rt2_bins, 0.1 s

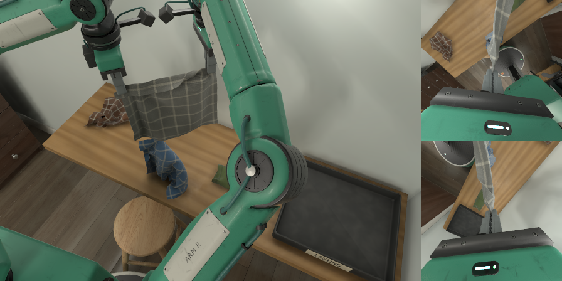R 616 -219 473, 1 0 -100, 80 61 1, 3. L 485 -47 472, 1 0 -100, -80 -60 -1, 2. Base. Camera 85 -393 927, 57 18 -80, 31 -95 0

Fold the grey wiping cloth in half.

0 128 128 128 128 128 128 243 128 128 128 128 128 128 251 128 128 128
